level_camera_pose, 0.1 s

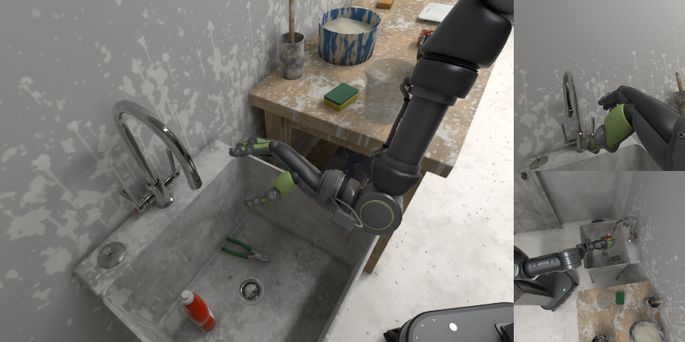R -54 380 315, -93 37 -3, -23 -51 83, 69, tips 16 7 113, 25 91 112, 7 93 114, -11 93 111, -28 91 94. Camera 798, -7 76 65, 100 9 0
R487595329407537497477449583069t500500500i500500500m500500500r500500500l500500500

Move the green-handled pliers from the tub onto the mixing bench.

R487597331412548492461441571069i500502500
